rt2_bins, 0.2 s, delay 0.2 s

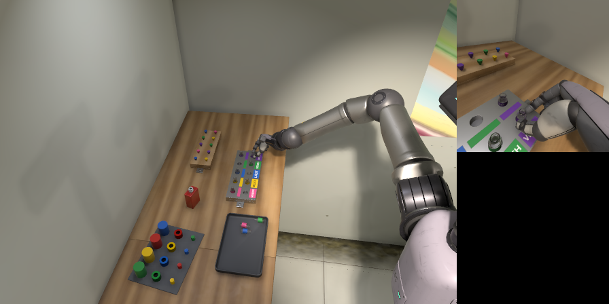R 493 -545 32, 55 15 -82, 26 -97 0, 7, tips 13 24 105, 13 52 106, 6 37 57, -8 35 50. Base. Camera 360 412 889, 18 -73 -66, -98 -18 -6

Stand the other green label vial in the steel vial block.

0 125 146 138 123 153 124 208 128 128 128 128 128 128 127 128 131 128 128 128 128 128 128
